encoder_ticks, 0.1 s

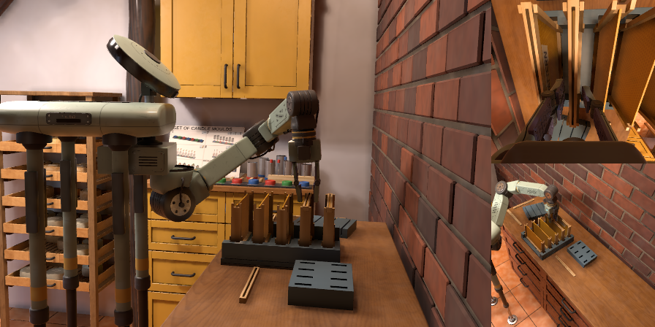R joints -34 119 65 101 60 104 -157, 615 -187 163, 9 -2 -100, -98 17 -9, 30. Torso joints 612. Base. Camera 439 -1553 411, 1 99 -12, 100 0 2
1658,3406,2784,3199,2731,3228,258,30,612,0,0,2048

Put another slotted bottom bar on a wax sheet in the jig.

1651,3405,2776,3196,2730,3234,276,30,612,0,0,2048
